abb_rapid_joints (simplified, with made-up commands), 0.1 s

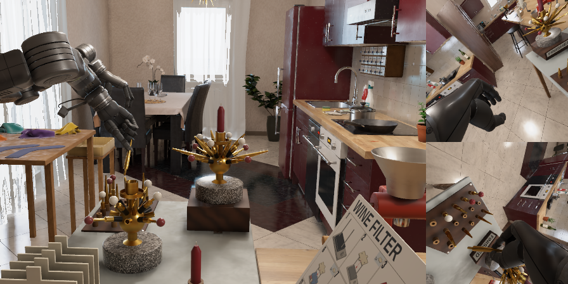R joints 111 13 -106 99 71 -74 8, 495 -18 1115, 42 -60 -68, 44 79 -43, 0, tips 15 36 124, 17 54 126, 7 45 63, -10 42 57, -22 41 52. L joints 76 68 -51 108 74 -78 26, 490 334 1183, 9 -2 -100, -98 18 -9, 26, tips 15 -26 125, 21 -67 125, 4 -67 125, -12 -67 122, -28 -70 109. Torso joints 374. Base. Camera 397 -1275 1391, 26 94 -20, 96 -26 2
T_ROB_R: MoveAbsJ [111.3,12.7,-106.0,99.5,70.7,-74.4,8.3], v10, fine, tool0;
T_ROB_R: g_MoveTo 0.0;
T_ROB_R: Set_thumb [14.6,35.8,124.5];
T_ROB_R: Set_index [16.9,53.9,126.3];
T_ROB_R: Set_middle [6.7,45.0,63.5];
T_ROB_R: Set_ring [-10.5,42.2,57.1];
T_ROB_R: Set_little [-21.9,41.5,51.7];
T_ROB_L: MoveAbsJ [76.0,68.0,-50.9,107.7,73.8,-78.3,25.8], v10, fine, tool0;
T_ROB_L: g_MoveTo 25.8;
T_ROB_L: Set_thumb [15.2,-26.5,124.5];
T_ROB_L: Set_index [20.9,-67.2,125.4];
T_ROB_L: Set_middle [3.9,-67.3,124.9];
T_ROB_L: Set_ring [-12.4,-67.4,121.7];
T_ROB_L: Set_little [-27.6,-69.7,109.2];
Set_torso [374.0];
Set_base [0.0,0.0,0.0];

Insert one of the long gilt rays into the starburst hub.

T_ROB_R: MoveAbsJ [111.5,11.5,-106.9,93.9,76.7,-76.9,-4.7], v300, fine, tool0;
T_ROB_R: Set_thumb [15.9,45.5,121.6];
T_ROB_R: Set_index [18.1,44.3,123.2];
T_ROB_R: Set_middle [6.7,45.0,63.3];
T_ROB_R: Set_ring [-10.2,42.0,57.1];
T_ROB_R: Set_little [-21.4,41.1,51.9];
T_ROB_L: g_MoveTo 25.5;
T_ROB_L: Set_thumb [15.2,-26.5,124.6];
T_ROB_L: Set_index [20.9,-67.1,124.7];
T_ROB_L: Set_middle [3.2,-67.3,125.4];
T_ROB_L: Set_ring [-12.4,-67.3,121.7];
T_ROB_L: Set_little [-27.5,-69.6,109.2];
Set_base [-0.1,0.1,0.0];
